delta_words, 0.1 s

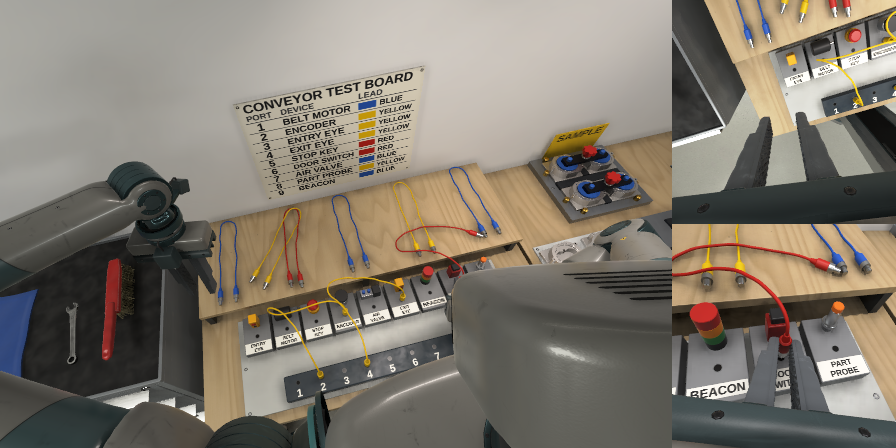R 282 928 397, 7 65 76, 100 0 -9, 13. L -312 652 287, 1 99 -16, 100 0 6, 30. Base. Camera 1861, -5 84 54, 100 6 0

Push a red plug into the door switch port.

R left 1 down 6 close 13 L right 0 B500500500
